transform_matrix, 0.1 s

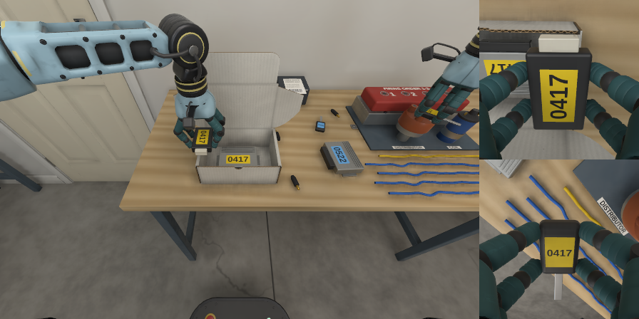R 530 -470 203, 0 0 -100, 75 -66 0, 27, tips 19 -21 130, 19 23 131, -19 22 131, -19 -22 131. L 488 92 152, 0 0 -100, 0 100 0, 42, tips 19 28 131, 19 -29 131, -19 -29 131, -19 29 131. Base. Head 0 50. Camera 131 -1 496, 64 0 -77, 0 -100 0
right matrix: 0.663 0.749 0.004 0.530 0.749 -0.663 0.001 -0.470 0.003 0.002 -1.000 0.203; gripper: 0.027; thumb: 0.019 -0.021 0.130; index: 0.019 0.023 0.131; middle: -0.019 0.022 0.131; ring: -0.019 -0.022 0.131
left matrix: -1.000 -0.003 -0.001 0.488 -0.003 1.000 -0.001 0.092 0.001 -0.001 -1.000 0.152; gripper: 0.042; thumb: 0.019 0.028 0.131; index: 0.019 -0.029 0.131; middle: -0.019 -0.029 0.131; ring: -0.019 0.029 0.131
base: 0.000 0.000 0.000
head: 0.000 0.872

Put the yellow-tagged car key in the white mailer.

right matrix: 0.663 0.749 0.003 0.530 0.749 -0.663 0.000 -0.470 0.002 0.002 -1.000 0.203; gripper: 0.013; thumb: 0.019 -0.001 0.123; index: 0.019 -0.009 0.115; middle: -0.019 -0.009 0.115; ring: -0.019 0.008 0.116
left matrix: -1.000 -0.003 -0.001 0.499 -0.003 1.000 -0.001 0.077 0.001 -0.001 -1.000 0.147; gripper: 0.027; thumb: 0.019 0.009 0.125; index: 0.019 0.003 0.118; middle: -0.019 0.004 0.118; ring: -0.019 -0.003 0.119
